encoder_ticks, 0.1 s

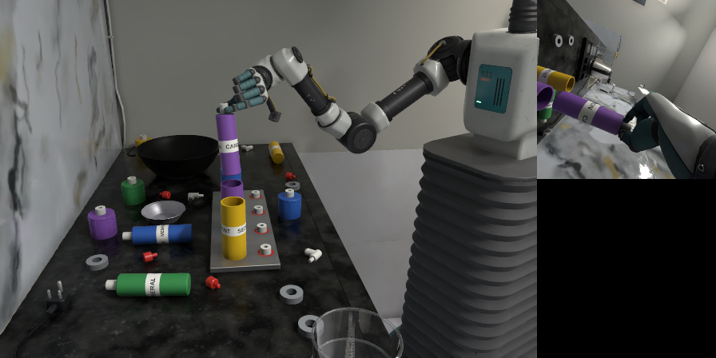R joints 52 13 90 65 -65 -103, 719 -166 293, 95 16 -25, -11 97 22, 2, tips 15 37 123, 16 62 125, 7 45 63, -10 43 56, -22 42 51. Torso joints 323. Base. Camera 1090 671 503, -46 -81 -37, -87 49 0
2635,2193,3068,2783,1303,879,2,15,37,123,16,62,125,7,45,63,-10,43,56,-22,42,51,323,0,0,2048

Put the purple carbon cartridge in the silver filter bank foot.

2625,2192,3067,2787,1311,864,0,19,70,106,22,27,106,7,45,63,-10,43,56,-22,42,50,323,0,0,2048
